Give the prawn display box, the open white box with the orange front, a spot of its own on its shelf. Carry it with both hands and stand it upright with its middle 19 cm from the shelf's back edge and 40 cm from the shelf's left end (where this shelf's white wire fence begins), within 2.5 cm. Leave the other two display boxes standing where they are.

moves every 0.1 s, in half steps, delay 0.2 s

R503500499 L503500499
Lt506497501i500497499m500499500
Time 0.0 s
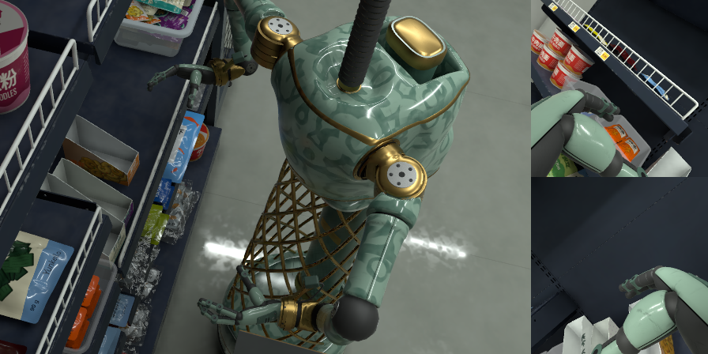C555 R481782497456509411410496544081t513490603i518589604m503590605e513731537 L514787386426500567567500574081t513510603i518411604m503411605e564741354

Lt531478501i501492497m500492499
Lt549452489i503479488m500481496
Lt543430472i504473481m500470487
Lt510424460i504477481m500471483
Lt487444468i502486486m500484489
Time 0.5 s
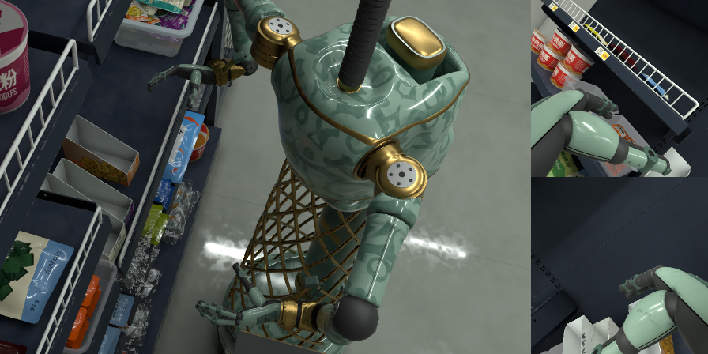C555 R481782497456509411410496544081t513490603i518589604m503590605e513732537 L514787386426500567567500574081t531500605i518406602m503406605e564741354

Lt480470483i501495494m500492493
Lm500495495
Lt493496498i500498497
R500500500501504498500 L500504509500502500500t496498499
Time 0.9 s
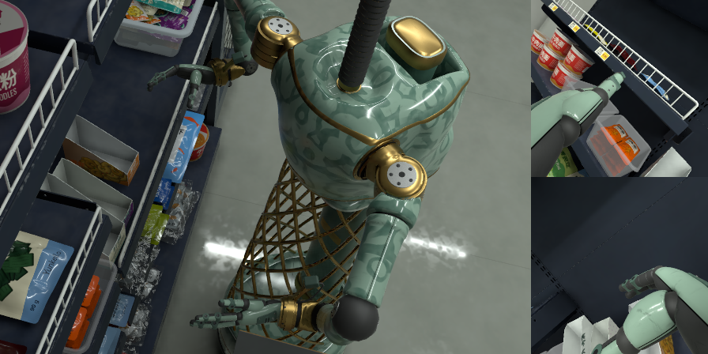C555 R481782497456509411410496544081t513490603i518589604m503590605e513732537 L514787386426500567567500574029t557420565i522382584m503375590e564741354

R497502501503508495500 L498508521499508497500
R492504503505516491500 L493514539498514495500
R487506503505524485500 L489520557498518495500
R485508503506526483500 L485524569498522495500
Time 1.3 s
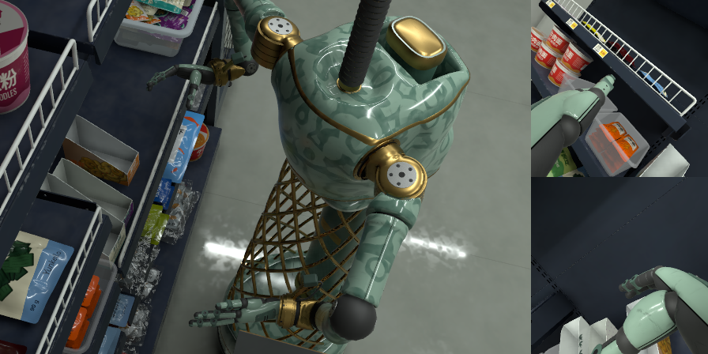C555 R481782498454510412411497546081t513490603i518589604m503590605e512731537 L514787388427501568568500573024t547413562i522382584m503371586e563741355

R483508503507528481500 L484528575497526492500
R484508501507530481500e472494488 L484530579496528491500
R484510501507530481500e490496497 L483530581496528491500
R484510501507530481500e501496503 L483528581498526490500
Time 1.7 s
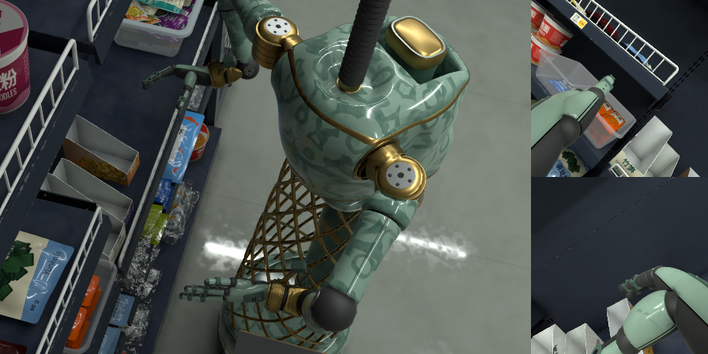C555 R476785499439521424422505563081t513490603i518589604m503590605e507729535 L510793403440505580580497560024t546413562i522381584m503371585e556745360

R485510499508530479500e500498500 L486528580498526490500
R484510496507530481500e488504494 L484528579496526491500
R482510495506530480500e465506480 L483528581496526491500
R482512495506530479500e429502455 L482528580497528492500
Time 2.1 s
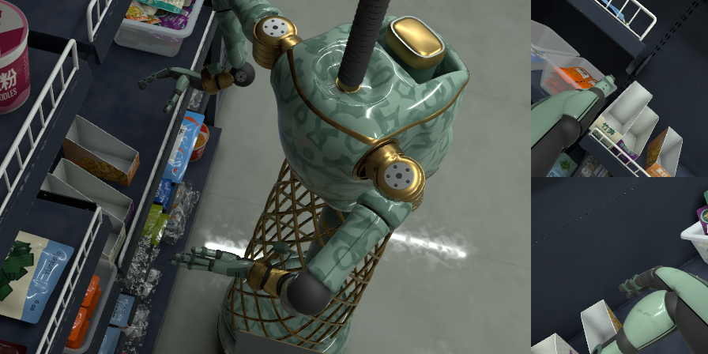C555 R472787499428536441440511579081t513490603i518589604m503590605e506729534 L507800422458511590590492543024t546413562i522381584m503371585e547749368

R483512494508530479500e419496439 L482530579497528492500
R481512493509528482500 L482530579496526491500
R484514492509530482500 L483528581496526491500
R485514490510530480500 L486526580496524491500
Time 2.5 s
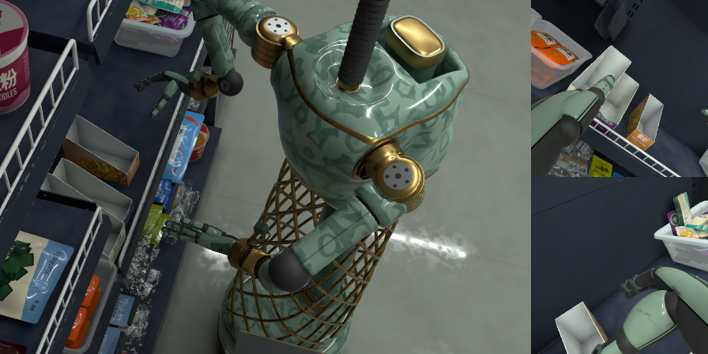C555 R467790499423550460462515591081t513490603i518589604m503590605e493729526 L503806440479515597596487523024t546413562i522381584m503371585e540752380

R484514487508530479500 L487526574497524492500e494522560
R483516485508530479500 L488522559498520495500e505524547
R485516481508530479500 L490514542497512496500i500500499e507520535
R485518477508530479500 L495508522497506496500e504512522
